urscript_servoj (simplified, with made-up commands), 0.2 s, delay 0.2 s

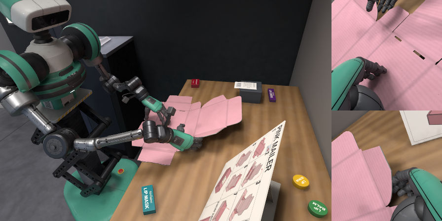R joints 44 12 -28 69 52 -50 64, 656 -4 72, 5 91 -41, 87 -24 -42, 74, tips 15 3 124, 20 92 125, 4 91 125, -12 91 122, -27 92 108. L joints 10 17 -27 121 2 -81 25, 448 96 15, 2 0 -100, -99 13 -2, 96, tips 15 12 123, 21 -104 125, 4 -108 124, -13 -107 122, -28 -104 102. Torso joints 256. Base. Camera 823 -647 649, -32 76 -57, 94 33 -9
right: servoj([0.7690, 0.2029, -0.4901, 1.1962, 0.9052, -0.8764, 1.1120])
right: rq_move(60)
right: set_thumb([0.015, 0.003, 0.124])
right: set_index([0.020, 0.092, 0.125])
right: set_middle([0.004, 0.091, 0.125])
right: set_ring([-0.012, 0.091, 0.122])
right: set_little([-0.027, 0.092, 0.108])
left: servoj([0.1737, 0.2970, -0.4630, 2.1060, 0.0362, -1.4067, 0.4317])
left: rq_move(0)
left: set_thumb([0.015, 0.012, 0.123])
left: set_index([0.021, -0.104, 0.125])
left: set_middle([0.004, -0.108, 0.124])
left: set_ring([-0.013, -0.107, 0.122])
left: set_little([-0.028, -0.104, 0.102])
set_torso([0.256])
set_base([0.000, 0.000, 0.0000])

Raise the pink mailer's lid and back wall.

right: servoj([0.8691, 0.1903, -0.5711, 1.0555, 1.0508, -0.8421, 0.9855])
right: rq_move(85)
right: set_thumb([0.015, 0.008, 0.124])
right: set_index([0.021, 0.091, 0.125])
right: set_middle([0.004, 0.084, 0.125])
right: set_ring([-0.012, 0.084, 0.122])
right: set_little([-0.027, 0.085, 0.109])
left: servoj([0.1889, 0.2865, -0.4605, 2.0506, 0.0716, -1.4325, 0.4198])
left: set_thumb([0.015, 0.011, 0.123])
left: set_index([0.021, -0.106, 0.124])
left: set_middle([0.005, -0.103, 0.128])
